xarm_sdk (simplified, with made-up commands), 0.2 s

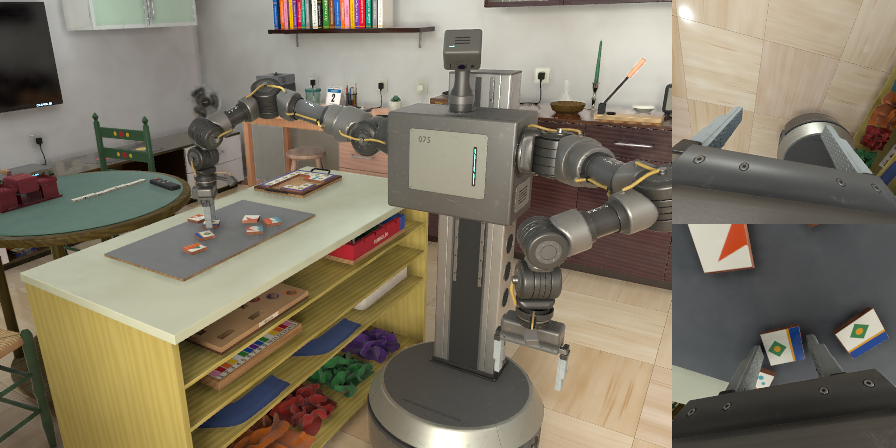R 307 -721 767, 0 0 -100, 79 62 0, 61. L 480 344 685, 0 0 -100, 0 -100 0, 110. Base. Camera 1494 593 1375, -77 -54 -34, -56 83 -3
right.set_servo_cartesian([306.5, -721.2, 767.2, 179.9, -0.2, 128.1])
right.set_gripper_position(471)
left.set_servo_cartesian([480.1, 343.9, 685.5, 180.0, 0.1, 0.0])
left.set_gripper_position(850)
base.move(0.0, 0.0, 0.0)

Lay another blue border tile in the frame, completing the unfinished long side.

right.set_servo_cartesian([306.4, -721.1, 767.2, 179.9, -0.2, 128.1])
right.set_gripper_position(162)
left.set_servo_cartesian([480.2, 343.9, 685.4, 180.0, 0.1, 0.0])
